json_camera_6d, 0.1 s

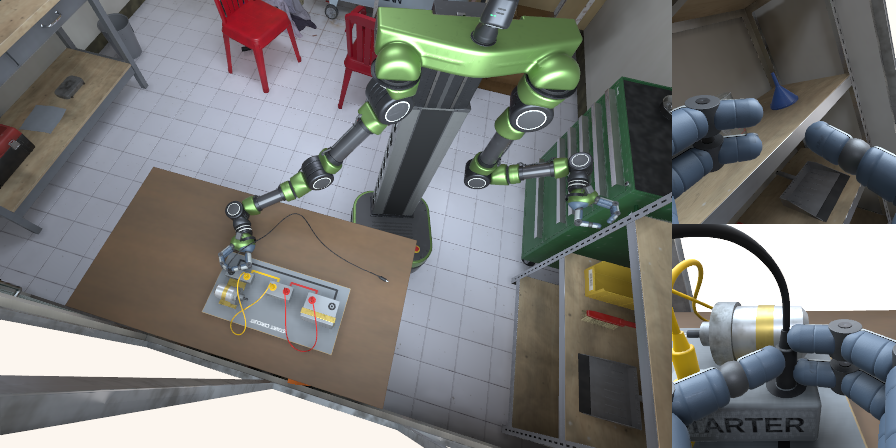R -377 169 1192, -30 85 -44, -95 -32 1, 2, tips 0 -8 127, 12 11 131, -12 12 131. L 896 4 1112, 34 80 -49, -84 50 22, 24, tips 0 21 129, 12 -20 131, -12 -20 131. Base. Camera 2095, 4 -42 -91
{"right": {"position": [-0.377, 0.169, 1.192], "rotation": [0.133, -0.419, -0.898, -0.946, -0.324, 0.012], "gripper": 0.002, "thumb": [0.000, -0.008, 0.127], "index": [0.012, 0.011, 0.131], "middle": [-0.012, 0.012, 0.131]}, "left": {"position": [0.896, 0.004, 1.112], "rotation": [-0.420, -0.334, -0.844, -0.840, 0.496, 0.221], "gripper": 0.024, "thumb": [0.000, 0.021, 0.129], "index": [0.012, -0.020, 0.131], "middle": [-0.012, -0.020, 0.131]}, "base": [0.000, 0.000, 0.000]}

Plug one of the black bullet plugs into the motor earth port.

{"right": {"position": [-0.377, 0.169, 1.192], "rotation": [0.125, -0.414, -0.902, -0.947, -0.322, 0.017], "gripper": 0.000, "thumb": [0.000, 0.002, 0.120], "index": [0.012, 0.001, 0.125], "middle": [-0.012, 0.002, 0.125]}, "left": {"position": [0.894, 0.004, 1.110], "rotation": [-0.420, -0.332, -0.845, -0.839, 0.496, 0.223], "gripper": 0.024, "thumb": [0.000, 0.021, 0.129], "index": [0.012, -0.020, 0.131], "middle": [-0.012, -0.020, 0.131]}, "base": [0.000, 0.000, 0.000]}
